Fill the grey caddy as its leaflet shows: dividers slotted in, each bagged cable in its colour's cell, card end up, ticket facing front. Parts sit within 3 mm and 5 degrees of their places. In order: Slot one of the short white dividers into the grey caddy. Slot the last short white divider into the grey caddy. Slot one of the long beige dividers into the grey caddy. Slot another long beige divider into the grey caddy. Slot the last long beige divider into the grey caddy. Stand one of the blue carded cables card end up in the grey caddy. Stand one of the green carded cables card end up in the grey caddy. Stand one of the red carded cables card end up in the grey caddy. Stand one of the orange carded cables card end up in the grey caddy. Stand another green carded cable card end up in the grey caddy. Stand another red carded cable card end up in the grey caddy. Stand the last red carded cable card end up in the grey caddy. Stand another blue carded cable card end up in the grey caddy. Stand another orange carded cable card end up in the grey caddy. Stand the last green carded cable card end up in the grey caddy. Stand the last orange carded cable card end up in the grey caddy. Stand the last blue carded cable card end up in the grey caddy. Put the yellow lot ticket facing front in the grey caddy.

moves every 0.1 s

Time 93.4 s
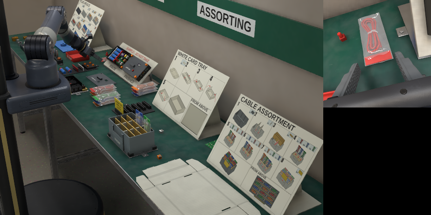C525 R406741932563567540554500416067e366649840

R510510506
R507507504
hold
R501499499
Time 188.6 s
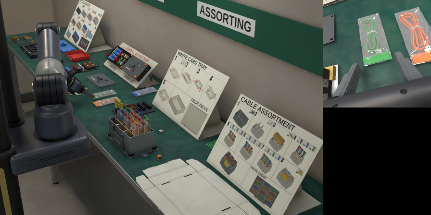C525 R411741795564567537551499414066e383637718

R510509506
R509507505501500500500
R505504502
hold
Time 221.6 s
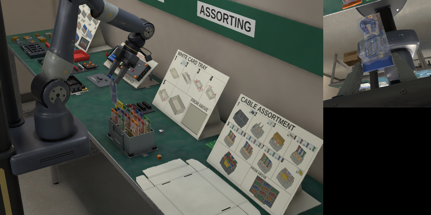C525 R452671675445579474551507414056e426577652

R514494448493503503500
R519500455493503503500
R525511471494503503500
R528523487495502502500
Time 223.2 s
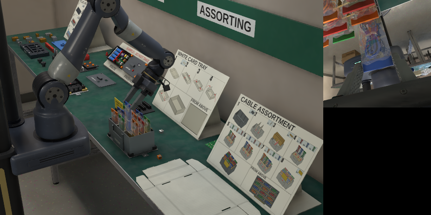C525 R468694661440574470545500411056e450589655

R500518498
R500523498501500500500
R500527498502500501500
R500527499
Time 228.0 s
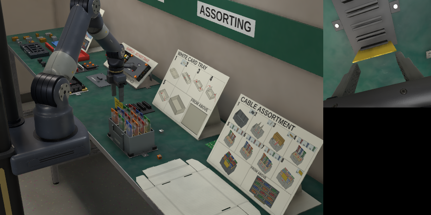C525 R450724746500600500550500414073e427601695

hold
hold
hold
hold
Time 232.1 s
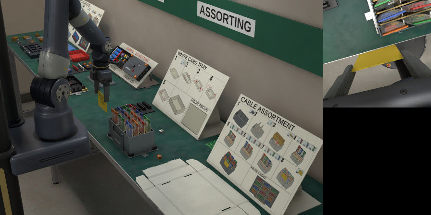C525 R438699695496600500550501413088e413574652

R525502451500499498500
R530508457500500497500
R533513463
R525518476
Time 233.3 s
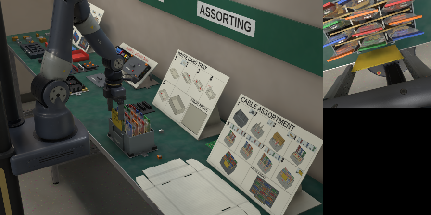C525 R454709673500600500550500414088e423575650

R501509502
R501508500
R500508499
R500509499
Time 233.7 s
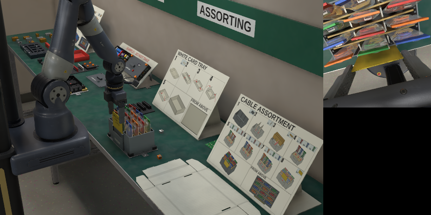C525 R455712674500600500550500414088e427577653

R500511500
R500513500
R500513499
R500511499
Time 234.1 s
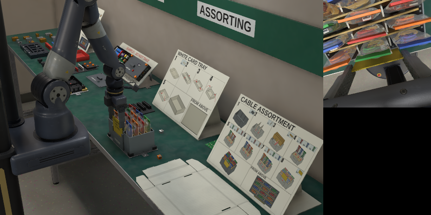C525 R455718674500600500550500414088e432580657

R500509499
R500507500
hold
R500501499
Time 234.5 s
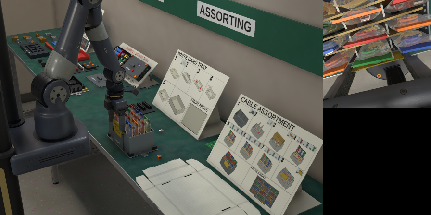C525 R455721674500600500550500414088e435582659

R500500499
R500500499500501500500
hold
hold
R500500499500500500512
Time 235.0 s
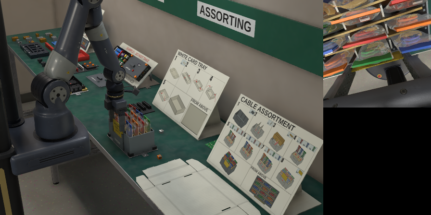C525 R455722674500600500550500413088e435582659

hold
hold
hold
R500499500
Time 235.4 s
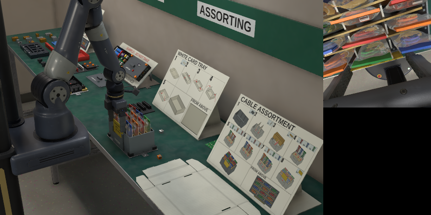C525 R455722674500600500550500413100e435582659

hold
R500498500
R500490499
R500481499
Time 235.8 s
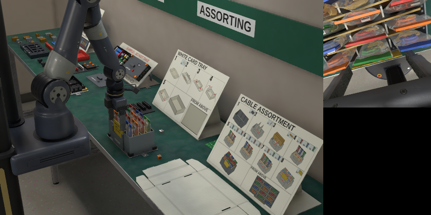C525 R455719674500600500550500413100e433581658

R499472499
R499468500
R500470500
R500475499
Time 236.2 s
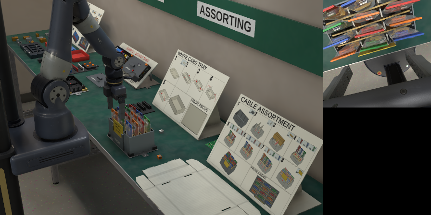C525 R455706674500600500550499413100e421575649

R500486499
hold
R500500500
hold
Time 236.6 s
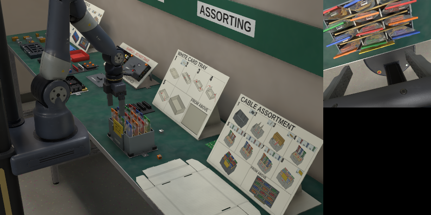C525 R455703674500600499550499413100e418574646

hold
hold
hold
hold
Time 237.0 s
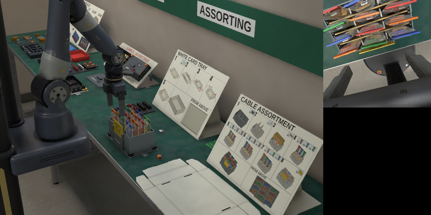C525 R455703674500600499550499413100e418574646

hold
hold
hold
hold
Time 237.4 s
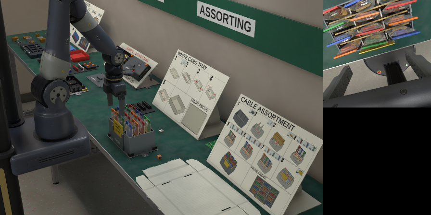C525 R455703674500600499550499413100e418574646

done
